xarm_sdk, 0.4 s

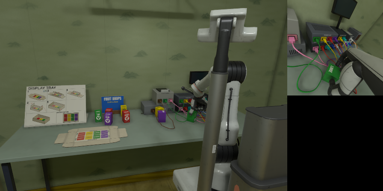R 603 -146 884, 18 13 -98, 61 -80 0, 35, tips 22 27 163, 22 106 164, 9 62 105, -14 57 89, -31 56 81. Base. Camera -556 524 1391, 94 -22 -27, -22 -97 1
arm.set_servo_cartesian([603.3, -146.2, 884.2, -180.0, -12.8, 37.3])
arm.set_gripper_position(218)
arm.move_thumb(22.4, 27.5, 162.5)
arm.move_index(21.7, 105.8, 164.2)
arm.move_middle(8.7, 61.7, 104.8)
arm.move_ring(-14.3, 57.5, 89.3)
arm.move_little(-30.7, 56.2, 80.9)
base.move(0.0, 0.0, 0.0)

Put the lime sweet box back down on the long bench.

arm.set_servo_cartesian([603.7, -146.6, 948.1, -179.9, -12.8, 37.3])
arm.set_gripper_position(220)
arm.move_thumb(21.6, 27.3, 162.4)
arm.move_index(21.7, 106.1, 164.3)
arm.move_middle(8.8, 61.7, 105.6)
arm.move_ring(-14.0, 57.5, 94.0)
arm.move_little(-30.0, 56.2, 84.1)
base.move(0.1, 0.0, 0.0)
